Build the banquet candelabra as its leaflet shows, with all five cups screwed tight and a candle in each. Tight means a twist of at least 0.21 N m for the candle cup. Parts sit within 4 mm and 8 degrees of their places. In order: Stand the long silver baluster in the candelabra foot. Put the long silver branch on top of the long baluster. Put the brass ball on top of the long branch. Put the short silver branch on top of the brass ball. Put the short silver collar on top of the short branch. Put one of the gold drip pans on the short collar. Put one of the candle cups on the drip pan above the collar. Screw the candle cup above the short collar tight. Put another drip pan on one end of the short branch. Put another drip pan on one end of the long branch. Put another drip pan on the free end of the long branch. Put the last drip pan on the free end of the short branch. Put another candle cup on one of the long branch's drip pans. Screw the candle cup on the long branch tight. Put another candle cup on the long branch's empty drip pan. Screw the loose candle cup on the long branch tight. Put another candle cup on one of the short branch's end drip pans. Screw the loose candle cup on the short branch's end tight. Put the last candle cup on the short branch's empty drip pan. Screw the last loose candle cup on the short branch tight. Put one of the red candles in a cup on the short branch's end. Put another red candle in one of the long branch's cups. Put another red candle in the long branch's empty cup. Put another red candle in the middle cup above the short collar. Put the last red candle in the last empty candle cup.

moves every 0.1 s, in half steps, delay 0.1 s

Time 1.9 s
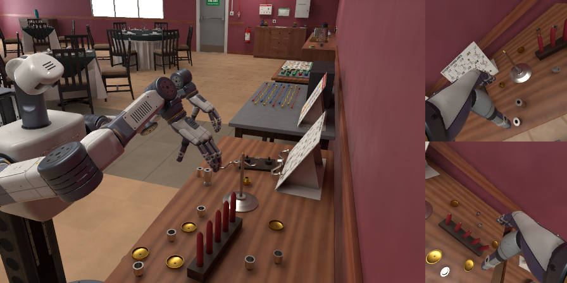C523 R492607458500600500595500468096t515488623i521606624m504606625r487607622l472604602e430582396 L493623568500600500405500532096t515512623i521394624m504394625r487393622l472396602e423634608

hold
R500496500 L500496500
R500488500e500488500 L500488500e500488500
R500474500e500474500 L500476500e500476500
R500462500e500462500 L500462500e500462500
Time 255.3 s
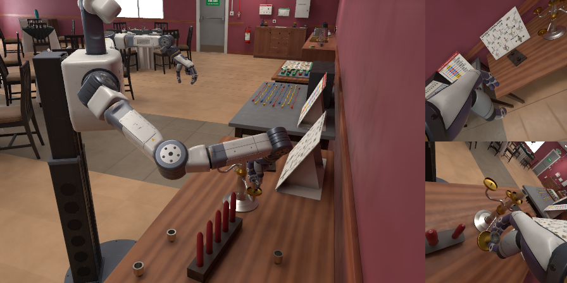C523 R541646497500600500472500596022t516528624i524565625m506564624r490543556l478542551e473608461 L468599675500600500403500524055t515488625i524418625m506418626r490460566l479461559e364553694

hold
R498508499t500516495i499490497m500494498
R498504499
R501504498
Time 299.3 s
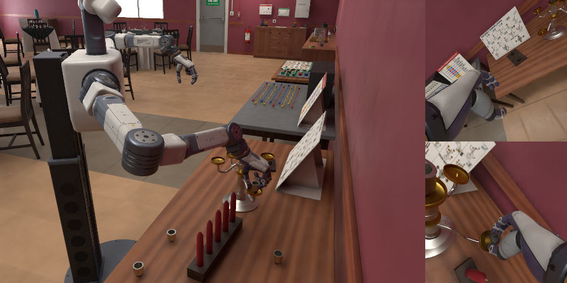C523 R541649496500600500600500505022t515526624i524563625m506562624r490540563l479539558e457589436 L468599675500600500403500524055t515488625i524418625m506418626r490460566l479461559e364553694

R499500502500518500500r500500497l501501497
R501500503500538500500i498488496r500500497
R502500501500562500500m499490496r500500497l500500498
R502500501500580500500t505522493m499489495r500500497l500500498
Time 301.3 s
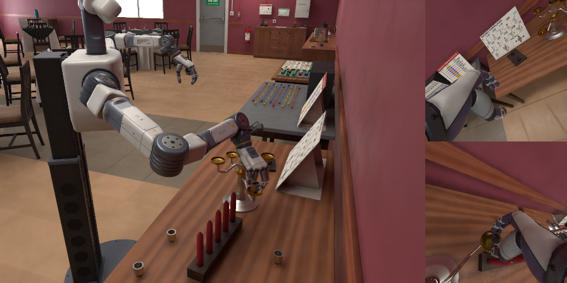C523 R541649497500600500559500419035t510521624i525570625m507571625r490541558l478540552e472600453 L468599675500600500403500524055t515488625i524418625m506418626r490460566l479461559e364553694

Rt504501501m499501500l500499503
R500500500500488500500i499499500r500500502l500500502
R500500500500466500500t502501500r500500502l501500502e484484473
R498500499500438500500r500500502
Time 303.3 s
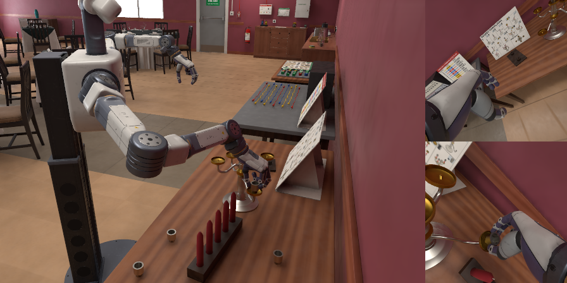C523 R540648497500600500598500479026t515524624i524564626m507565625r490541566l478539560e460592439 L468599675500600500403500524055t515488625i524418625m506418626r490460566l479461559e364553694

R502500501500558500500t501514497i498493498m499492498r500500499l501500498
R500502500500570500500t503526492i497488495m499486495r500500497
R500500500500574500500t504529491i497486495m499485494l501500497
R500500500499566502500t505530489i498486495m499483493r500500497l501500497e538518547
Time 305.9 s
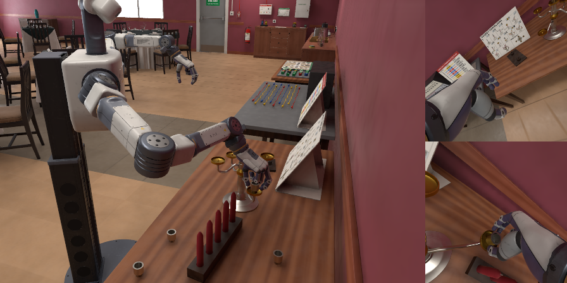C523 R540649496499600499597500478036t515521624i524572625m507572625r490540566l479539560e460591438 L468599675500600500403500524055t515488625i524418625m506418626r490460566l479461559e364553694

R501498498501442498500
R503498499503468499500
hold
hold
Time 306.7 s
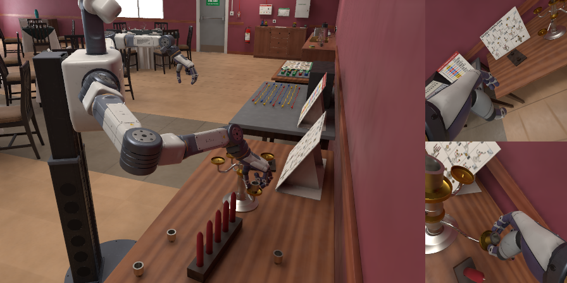C523 R540648496500600500599500513030t515525624i524569625m507569625r490540566l479539560e457589435 L468599675500600500403500524055t515488625i524418625m506418626r490460566l479461559e364553694

Rt500499500i500496500m500496500
R500500500i500496500m500496500
Ri500498500m500496500
Rt500501500i499500500m500501500
Rt501513497i499495498m499496498r500500499l500500499
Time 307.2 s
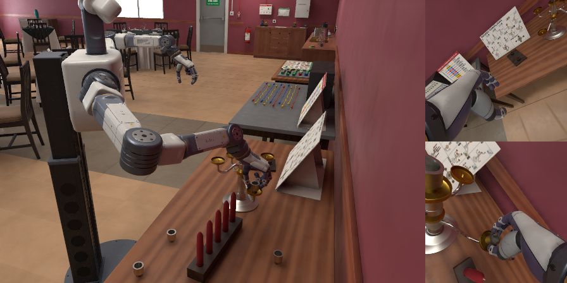C523 R540648496500600500599500513025t515525624i523565625m506565625r490540566l479539560e457589435 L468599675500600500403500524055t515488625i524418625m506418626r490460566l479461559e364553694

Rt503525493i498489497m499490496r500500497l500500497
R500500500500502500500t504532489i498484495m499485494
R500500500500514500500t504530489i498484495r500500497l501500497
R500500500500530500500t504530488i498483494m500485494r500500497l501501498
R501500503500552500500t503523492i498486496m500489496l501501498
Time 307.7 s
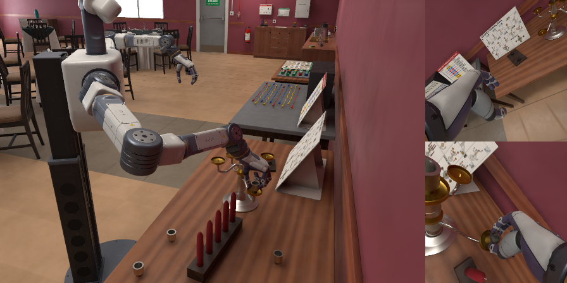C523 R540648496500600501600500503021t513528624i524564625m506563625r490540562l479540556e457589436 L468599675500600500403500524055t515488625i524418625m506418626r490460566l479461559e364553694

R501500503499566502500t505524492r500500497l500500498
R502500501499572502500t508527490i497486495m499486494l500500498
R501500498500574500500t511531489i497485495m499484493r500501497l500500498
R501500498498576499500t513531489l500501498e543522548
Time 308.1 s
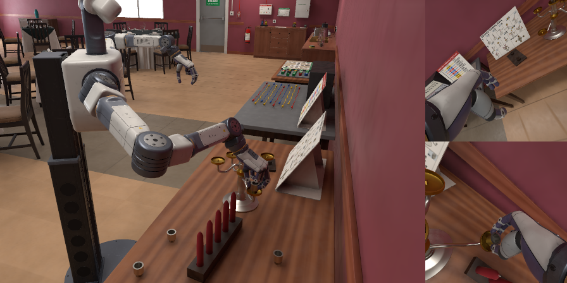C523 R541648497500600501589500455020t507528623i524561625m506564625r490540559l479540553e464595443 L468599675500600500403500524055t515488625i524418625m506418626r490460566l479461559e364553694

R501500498497574501500t515531488i497487495l500501498
R501500498499562502500t517531488r500501499
R499500497499544502500
R498500499499524502500t520531488m500483492r499501499l500501499
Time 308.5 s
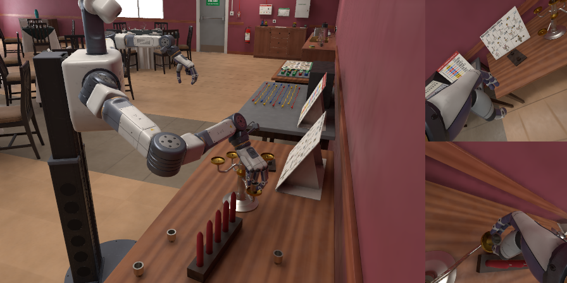C523 R541648497500600500563500422019t505528623i524560624m506564625r490541557l478541552e471599452 L468599675500600500403500524055t515488625i524418625m506418626r490460566l479461559e364553694

hold
R498500499500504500500t522532488r499501499
hold
Rt523532487m497482491r500501500
Rt513517496i498494498m498490496
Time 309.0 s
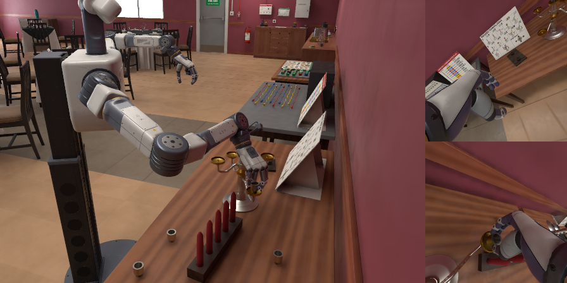C523 R541648497500600500560499420019t506528623i525560624m508565625r489542556l478542551e472599453 L468599675500600500403500524055t515488625i524418625m506418626r490460566l479461559e364553694

R499500497t499500500i500499500m501500500r500499500
Rt499498500i500502500m502502500r500499500
Rt499496500i500504500m501504500
Rt503491500i500511500m500510500r500499502l500499501
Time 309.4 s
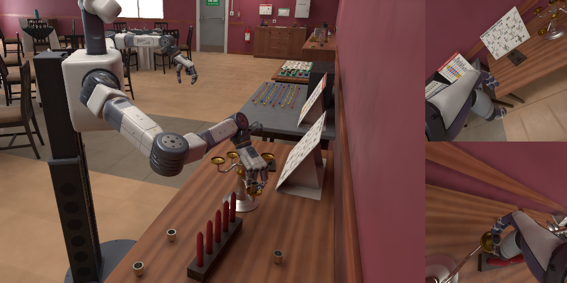C523 R541648496500600500559499419024t505525623i525562625m508566625r490542556l478542551e472599453 L468599675500600500403500524055t515488625i524418625m506418626r490460566l479461559e364553694

Rt507488500i500517500m499511500r500499504l501497503
Rt507492501i499513501l500499504
Rt506497501r500500506l501499503
Ri499500500r500500505l500501504
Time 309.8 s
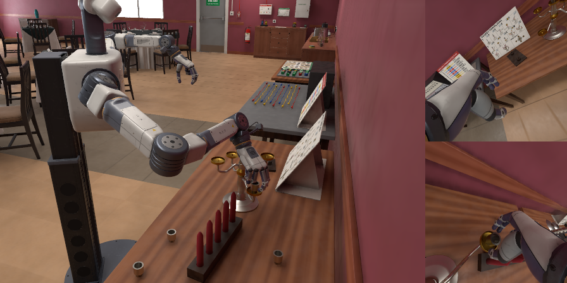C523 R541648496500600500559500419048t512515624i524578625m507578625r490540560l478540554e472599453 L468599675500600500403500524055t515488625i524418625m506418626r490460566l479461559e364553694

Rt502501500r500500504l501499504
Rr500500502l501499504
Rt501501500r500500502
Rl500500501
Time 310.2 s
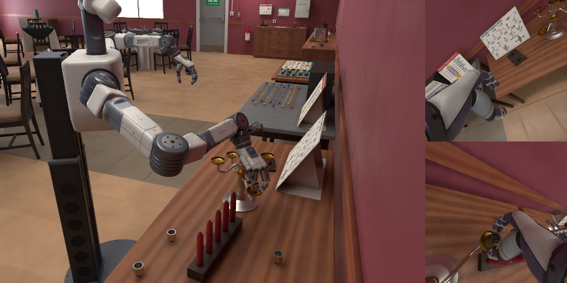C523 R541648497500600500559500419047t514516624i524577625m507578625r490540566l479539559e472599453 L468599675500600500403500524055t515488625i524418625m506418626r490460566l479461559e364553694

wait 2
R500490500
R500478500i500501500
R500474500
R500476500
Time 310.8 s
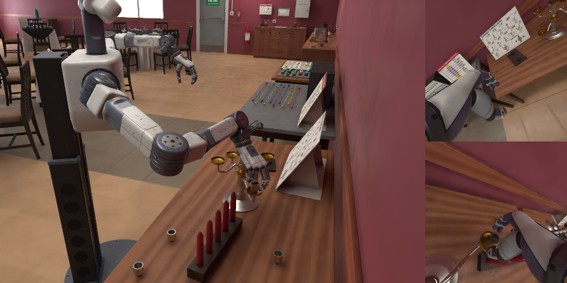C523 R541646497500600500559500419047t515516624i524577625m507578625r490540566l478539559e472598453 L468599675500600500403500524055t515488625i524418625m506418626r490460566l479461559e364553694

R500486500
hold
R500500500
hold
hold
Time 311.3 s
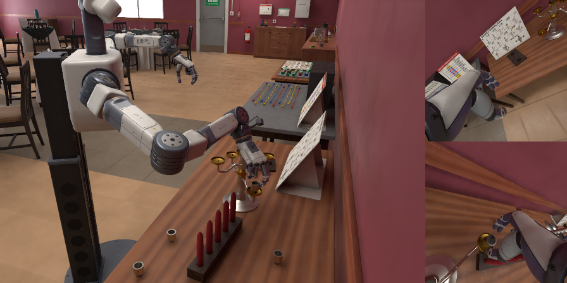C523 R541643497500600500559500419047t515516624i524578625m507578625r490540566l478539559e472598453 L468599675500600500403500524055t515488625i524418625m506418626r490460566l479461559e364553694

hold
Re494526508
Re489542512
Re486552517
Re487550520
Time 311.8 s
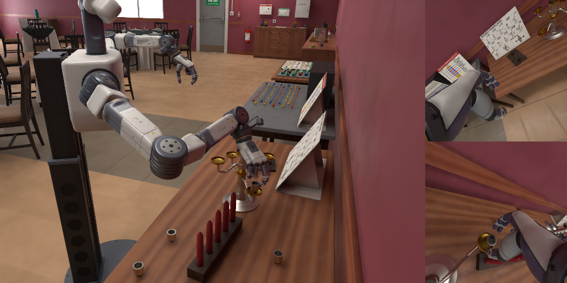C523 R541643497500600500559500419047t515516624i524578625m507578625r490540566l478539559e470605455 L468599675500600500403500524055t515488625i524418625m506418626r490460566l479461559e364553694

Re486552524
Re487550527
Re488544526
hold
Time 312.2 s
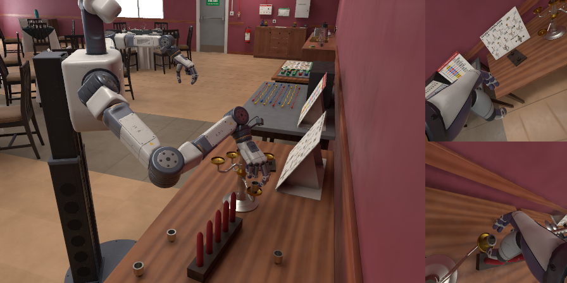C523 R541643497500600500559500419047t515516624i524578625m507578625r490540566l478539559e468615460 L468599675500600500403500524055t515488625i524418625m506418626r490460566l479461559e364553694

hold
hold
R498486499
R497472498500498500500
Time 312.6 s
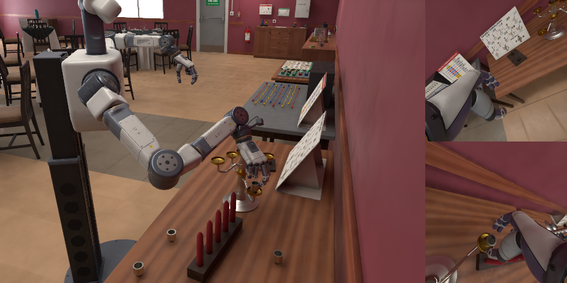C523 R540642497500600500559500419047t515516624i524578625m507578625r490540566l478539559e468615461 L468599675500600500403500524055t515488625i524418625m506418626r490460566l479461559e364553694

R493456493500496500500
R484444485500494500500
R472432474500492500500e494456455
R458426465500490500500e485434432
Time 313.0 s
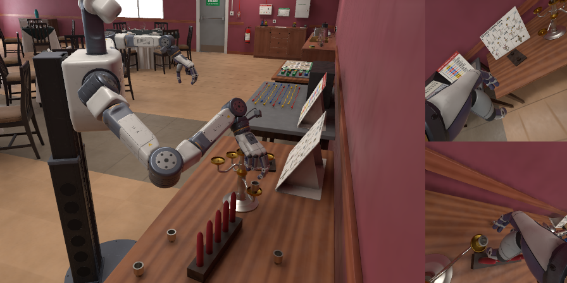C523 R537631494501600500562499422047t515516624i524578625m507578625r490540566l478539559e467610456 L468599675500600500403500524055t515488625i524418625m506418626r490460566l479461559e364553694

R447426453500486500500e470422418
R441432449502482501500e453414411
R435438442501480503500e436412412
R432442440501480503500e420418418
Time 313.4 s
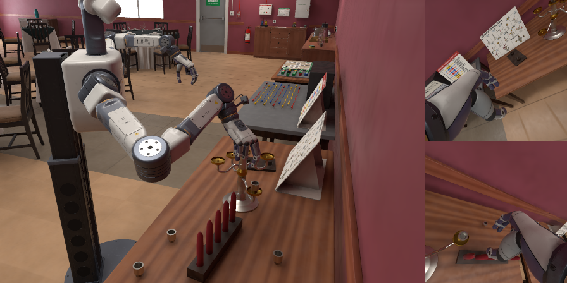C523 R525617483501600499571499430047t515516624i524578625m507578625r490540566l478539559e458593438 L468599675500600500403500524055t515488625i524418625m506418626r490460566l479461559e364553694

R430446439502480501500
R430450439502482501500
R430454439500484500500
R433458441500488500500
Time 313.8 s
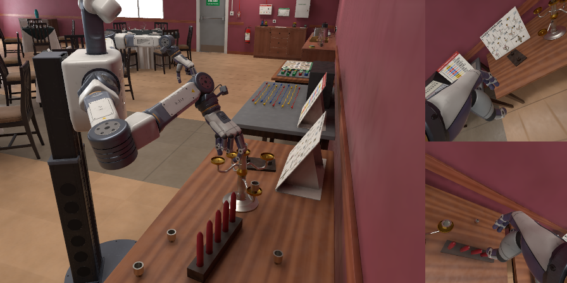C523 R511606470500600500580499440047t515516624i524578625m507578625r490540566l478539559e436573423 L468599675500600500403500524055t515488625i524418625m506418626r490460566l479461559e364553694

R439464450502492501500e383390478
R451472458502494501500e401414494
R464482467500496500500e422438501
R477488477500496500500
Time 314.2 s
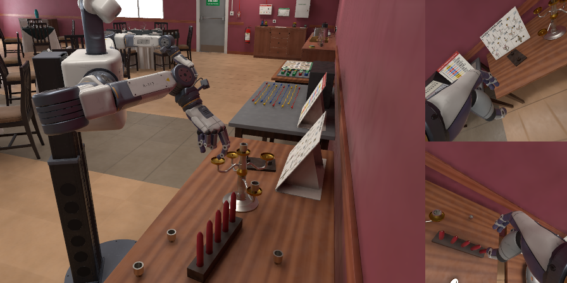C523 R500600461500600500583500444047t515516624i524578625m507578625r490540566l478539559e415554421 L468599675500600500403500524055t515488625i524418625m506418626r490460566l479461559e364553694

R487494487
hold
hold
hold
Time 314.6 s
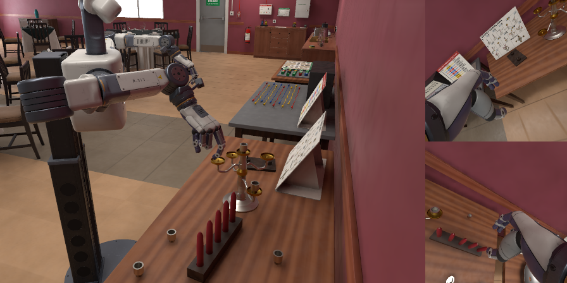C523 R498599459500600500583500445047t515516624i524578625m507578625r490540566l478539559e411551421 L468599675500600500403500524055t515488625i524418625m506418626r490460566l479461559e364553694

R502500501
R501500506499496502500
R503504514498490506500
R503508524497482508500e522508500
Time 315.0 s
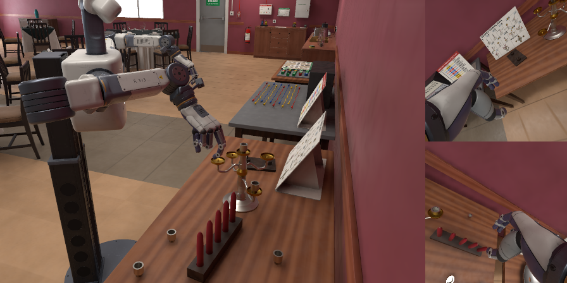C523 R498600461499600499585501447047t515516624i524578625m507578625r490540566l478539559e413552421 L468599675500600500403500524055t515488625i524418625m506418626r490460566l479461559e364553694

R506510535495474511500e530510498
R503514545496466514500e538512501
R502516552494460516500e543522500
R498520557496454517500e545530501
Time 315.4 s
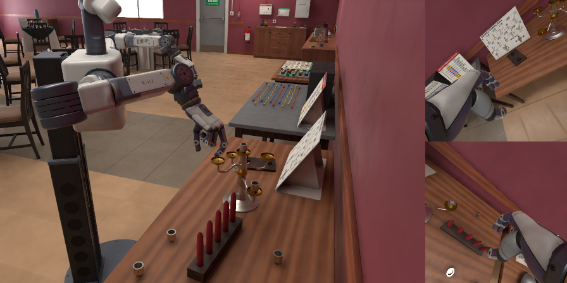C523 R499602469490599494594508468047t515516624i524578625m507578625r490540566l478539559e420555421 L468599675500600500403500524055t515488625i524418625m506418626r490460566l479461559e364553694

R496522560498450518500e548544500
R492524562499444519500e547550505
R488524562501440517500e544558505
R483526558503438517500e539566507
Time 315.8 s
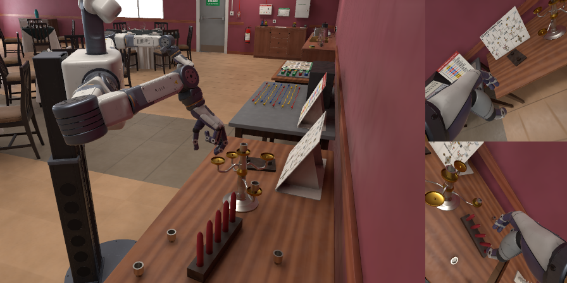C523 R496607482481597487598520507047t515516624i524578625m507578625r490540566l478539559e430566422 L468599675500600500403500524055t515488625i524418625m506418626r490460566l479461559e364553694

R480524552507438514500e528576509 Le500502500
R477526542510438514500e518584509
R472528532512438511500e502592511
R470526521516442506500e488594514
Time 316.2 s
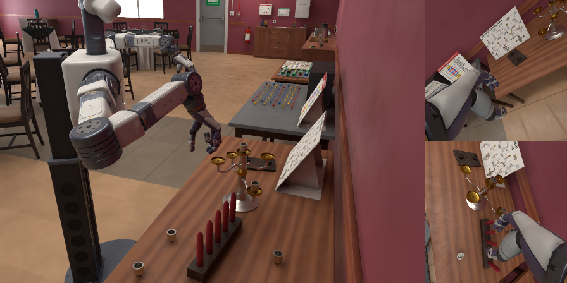C523 R492613491478596484582527550047t515516624i524578625m507578625r490540566l478539559e434583424 L468599675500600500403500524055t515488625i524418625m506418626r490460566l479461559e364553694

R470524509518446502500
R468526498517450499500e463588516
R466526487517456497500e450578517
R465524477515462496500e441568516
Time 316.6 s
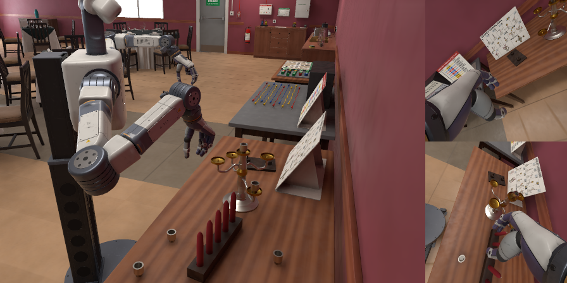C523 R485618491484598489559519579047t515516624i524578625m507578625r490540566l478539559e426602427 L468599675500600500403500524055t515488625i524418625m506418626r490460566l479461559e364553694

R463524468514468493500e433560518
R464524464513474492500e428550517
R462522460511478491500e428540517
R463520458508482491500e431528517
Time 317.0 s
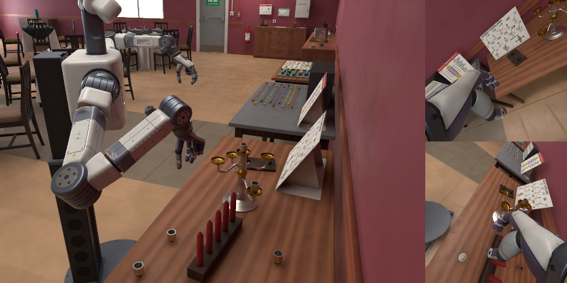C523 R478623484491600497543507590047t515516624i524578625m507578625r490540566l478539559e411613431 L468599675500600500403500524055t515488625i524418625m506418626r490460566l479461559e364553694

R464518460506484492500e435520515
R467514463503488492500e442512515
R472512467503492492500e451508513
R476510475502494494500e460506510
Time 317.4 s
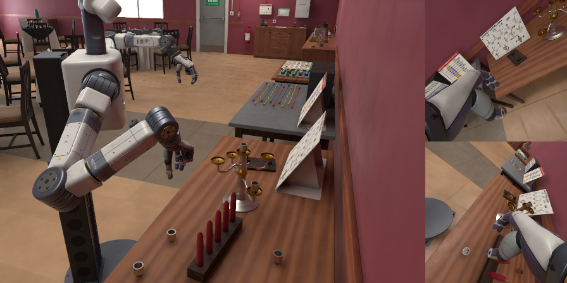C523 R471626476498600500535501594047t515516624i524578625m507578625r490540566l478539559e399617434 L468599675500600500403500524055t515488625i524418625m506418626r490460566l479461559e364553694

R482506481501496496500e471502507
R489502488
R496502495500498500500
hold
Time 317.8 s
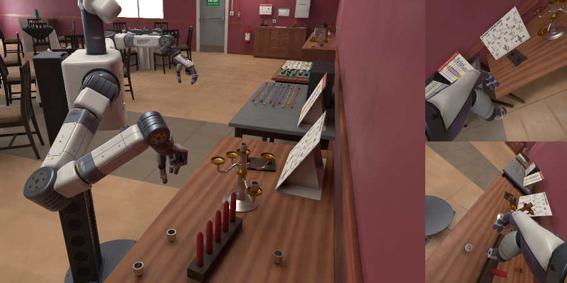C523 R468627473500600500533500595047t515516624i524578625m507578625r490540566l478539559e394617435 L468599675500600500403500524055t515488625i524418625m506418626r490460566l479461559e364553694

R500500500
hold
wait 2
R500502500
R500522500
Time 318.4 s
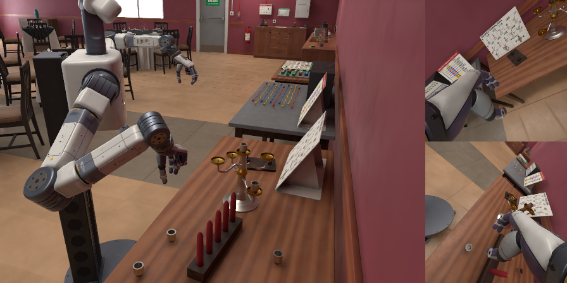C523 R468627473500600500532500595047t515516624i524578625m507578625r490540566l478539559e394617435 L468599675500600500403500524055t515488625i524418625m506418626r490460566l479461559e364553694

R500548500t500495500i500505500m499505500
R499574502
R500590500t500495500
R500604500
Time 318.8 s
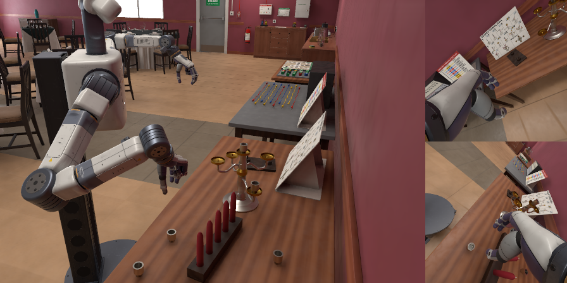C523 R468641473500600500532500595056t515512624i524582625m506583625r490540566l478539559e389621439 L468599675500600500403500524055t515488625i524418625m506418626r490460566l479461559e364553694

R500612500
R499614502
R498610499
R498598499
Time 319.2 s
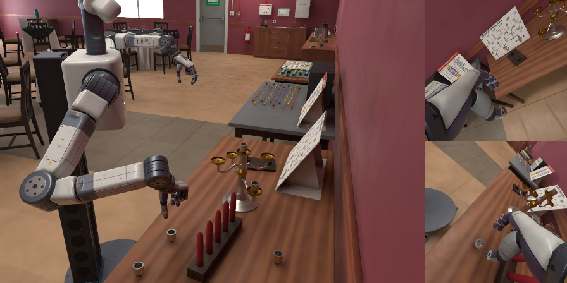C523 R468664473500600500532500595057t515511624i524583625m506583625r490540566l478539559e384626446 L468599675500600500403500524055t515488625i524418625m506418626r490460566l479461559e364553694

R500580500
R502558501
R500540500
R500520500
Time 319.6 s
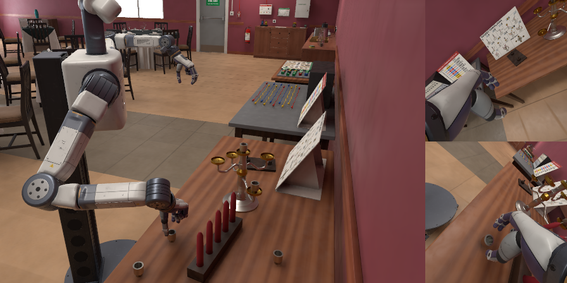C523 R468678474500600500532500595057t515511624i524583625m506583625r490540566l478539559e383629449 L468599675500600500403500524055t515488625i524418625m506418626r490460566l479461559e364553694

hold
hold
hold
R500510500
R500522500
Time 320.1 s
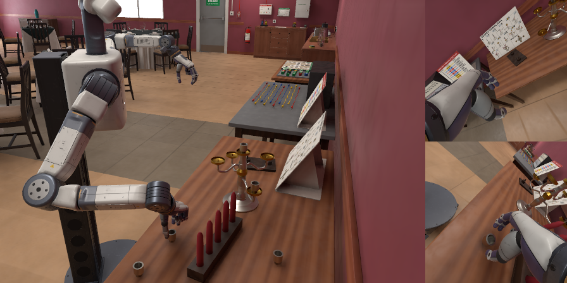C523 R468679474500600500532500595057t515511624i524583625m506583625r490540566l478539559e383629449 L468599675500600500403500524055t515488625i524418625m506418626r490460566l479461559e364553694

R501526498
R501522498
R500514500
hold
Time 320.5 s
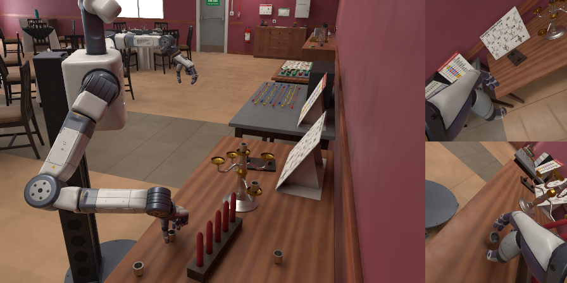C523 R468684473500600500532500595057t515511624i524583625m506583625r490540566l478539559e383630450 L468599675500600500403500524055t515488625i524418625m506418626r490460566l479461559e364553694

hold
Rt500506500i500495500m500495500
R500500500
Ri500495500m500495500
Rt500504500i500495500m500495500
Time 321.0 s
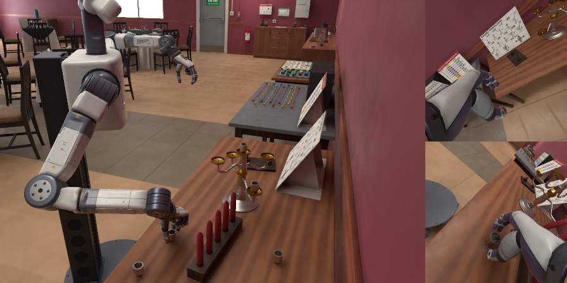C523 R468684473500600500532500595048t515515625i524578625m506579625r490540566l478539559e383630450 L468599675500600500403500524055t515488625i524418625m506418626r490460566l479461559e364553694

Rt500504500i500495500m500495500
Rt500504500i500495500m500495500
Rt500504500i500496500m500495500
Rt500504500i500496500m500495500
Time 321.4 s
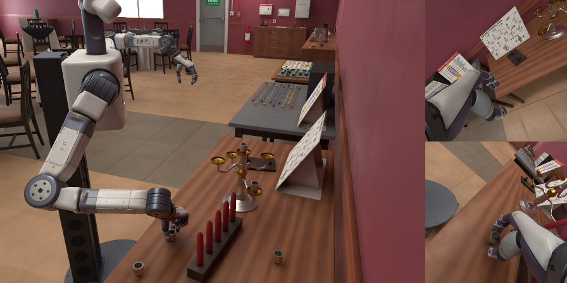C523 R468684473500600500532500595038t515520625i524573625m506573625r490540566l478539559e383630451 L468599675500600500403500524055t515488625i524418625m506418626r490460566l479461559e364553694

Rt500504500i500496500m500495500
Rt500505500i500496500m500495500
Rt500505500i500496500m501495500
Rt500505500i500496500m501495500
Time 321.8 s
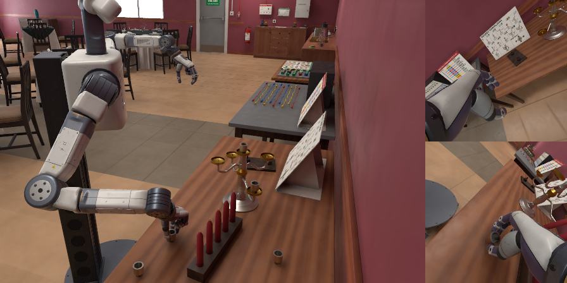C523 R468684473500600500532500595028t515525625i524568625m506567625r490540566l478539559e383630451 L468599675500600500403500524055t515488625i524418625m506418626r490460566l479461559e364553694

Rt500501500i500496500m500499500
Rt500504499i500499500m500498499
Rt501511497i499497499m499495498r500500498l500500499
Rt502517495i499494498m500492497r500500497l501500497
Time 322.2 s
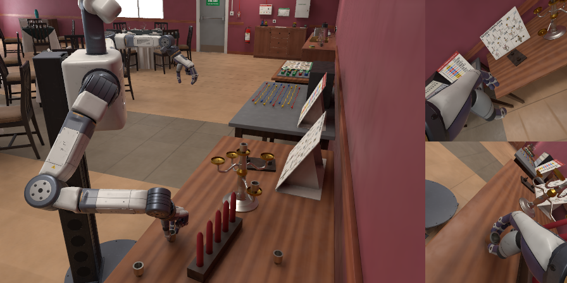C523 R468684473500600500532500595025t515526625i524566626m506565626r490540566l478539559e383630450 L468599675500600500403500524055t515488625i524418625m506418626r490460566l479461559e364553694

Rt502518495i499492498m500491497
Rt501517495i499491497m500490496r500500497l501501497
Rr500500497
Rl500500498
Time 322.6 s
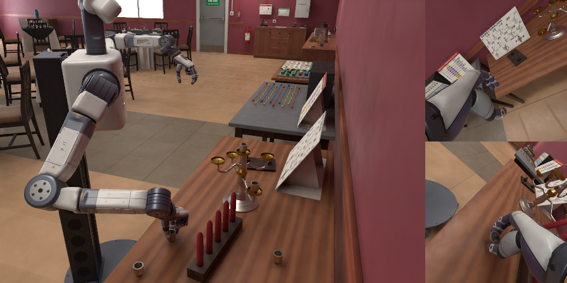C523 R468684473500600500532500595022t515528624i524566625m507564625r490540562l479540556e383630451 L468599675500600500403500524055t515488625i524418625m506418626r490460566l479461559e364553694

R500500500m499491497r500500497l500500498
hold
R500496500i499492498r500501497l500501498
R500486500
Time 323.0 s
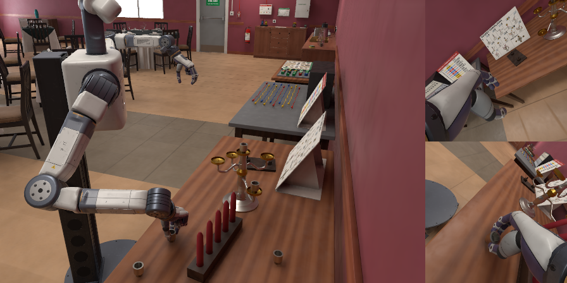C523 R468684473500600500532500595022t515528624i524566625m506564625r490540559l479540553e383630450 L468599675500600500403500524055t515488625i524418625m506418626r490460566l479461559e364553694

R500476500
R500472500499500502500i498492498r500501498l500501498
R499478502
R500488500
